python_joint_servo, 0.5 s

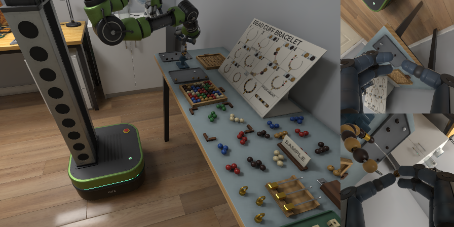R joints -14 8 92 20 -66 -122, 539 44 943, -10 80 -59, -82 28 51, 3, tips 0 -11 129, 12 10 131, -12 7 130. L joints 29 3 109 12 -88 -155, 474 343 961, 0 -50 -87, 71 61 -35, 13, tips 0 15 130, 12 -15 131, -12 -14 131. Torso joints 716. Base. Camera 190 -990 1308, 20 75 -63, 97 -26 0
right.servo_j([-0.245, 0.139, 1.601, 0.348, -1.154, -2.126])
right.gripper.move(0.003)
right.move_thumb(0.000, -0.011, 0.129)
right.move_index(0.012, 0.010, 0.131)
right.move_middle(-0.012, 0.007, 0.130)
left.servo_j([0.506, 0.059, 1.901, 0.212, -1.535, -2.697])
left.gripper.move(0.013)
left.move_thumb(0.000, 0.015, 0.130)
left.move_index(0.012, -0.015, 0.131)
left.move_middle(-0.012, -0.014, 0.131)
torso.move(0.716)
base.move(0.000, 0.000, 0.000)

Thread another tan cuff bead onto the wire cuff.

right.servo_j([-0.251, 0.139, 1.595, 0.345, -1.146, -2.122])
right.gripper.move(0.001)
right.move_index(0.012, 0.008, 0.131)
left.gripper.move(0.012)
